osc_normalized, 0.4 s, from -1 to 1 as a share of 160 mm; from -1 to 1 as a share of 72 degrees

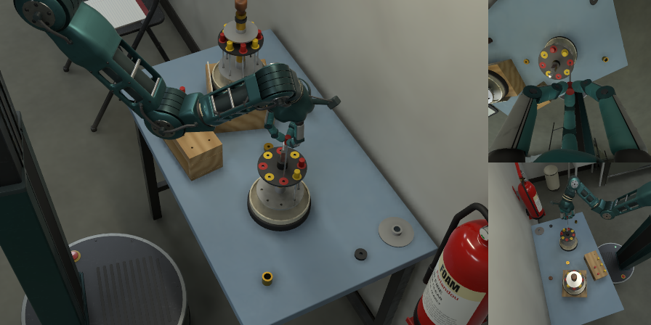R 519 -141 338, 0 0 -100, -74 -67 -1, 8, tips 0 -12 152, 11 7 152, -10 6 152. Base. Camera 166 -1071 1503, 16 60 -79, 97 -25 1

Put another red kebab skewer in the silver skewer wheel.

[0.004, 0.001, -0.134, 0.000, 0.000, 0.000, 0.64, 0.000, 0.000, 0.000, 0.000, 0.000, 0.000, 0.000, 0.000, 0.000, 0.000, 0.000, 0.000]
